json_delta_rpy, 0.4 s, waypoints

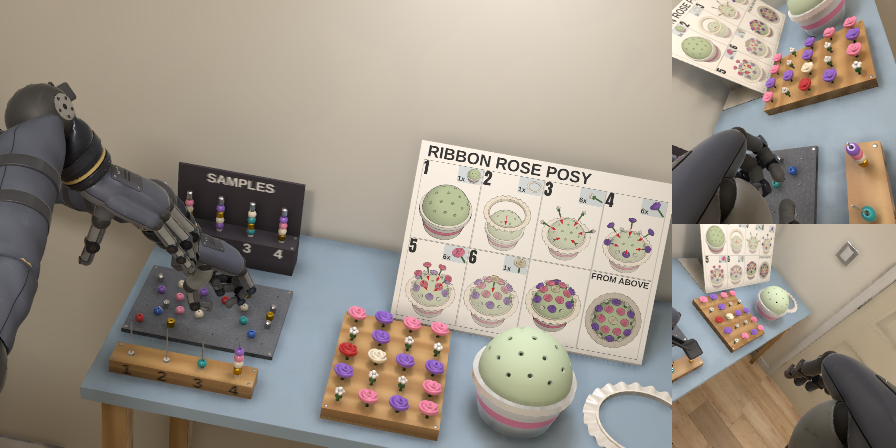R 502 -127 362, 0 0 -100, 100 0 0, 96, tips 15 -12 123, 21 106 124, 4 106 125, -13 107 122, -28 104 102. L 634 107 89, 0 1 -100, -98 -20 0, 9, tips 18 -30 106, 18 -64 108, 6 -44 74, -10 -40 66, -22 -39 59. Camera 459 -1225 1162, 21 81 -56, 98 -17 11

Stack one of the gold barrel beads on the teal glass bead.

{"right": {"position": {"x": 0.1, "y": 0.0, "z": 0.1}}, "left": {"position": {"x": 64.7, "y": 138.2, "z": -58.7}, "rotation": {"roll": -0.2, "pitch": -0.3, "yaw": -16.9}, "thumb": {"thumb_x": 0.7, "thumb_y": -0.3, "thumb_z": 0.6}, "index": {"index_x": 0.0, "index_y": 0.6, "index_z": -0.1}, "middle": {"middle_x": -0.3, "middle_y": -0.1, "middle_z": -0.5}, "ring": {"ring_x": 0.0, "ring_y": -0.2, "ring_z": -0.3}, "little": {"little_x": 0.5, "little_y": 0.1, "little_z": -0.3}}}
